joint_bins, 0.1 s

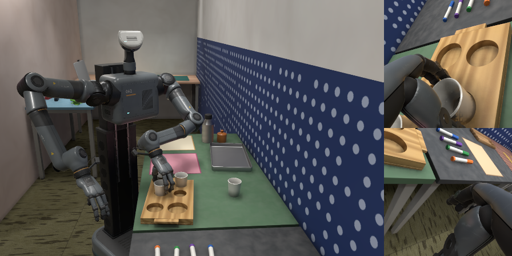R joints -34 110 -20 112 -22 -8 124, 417 -440 57, 0 0 -100, 100 0 0, 96, tips 17 -13 122, 29 106 123, 6 107 125, -18 107 121. L joints 52 12 -81 96 15 -89 93, 469 -149 62, 0 0 -100, -100 3 0, 73, tips 16 -2 124, 28 -91 125, 6 -91 124, -13 -40 66. Torso joints 666. Base. Camera 1403 -943 736, -65 69 -31, 72 69 2

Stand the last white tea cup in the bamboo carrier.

132 126 124 129 135 127 119 255 128 128 128 128 128 128 128 128 128 128 128 128 131 132 131 135 132 125 127 195 128 128 128 128 128 128 128 128 128 128 128 128 129 128 128 128
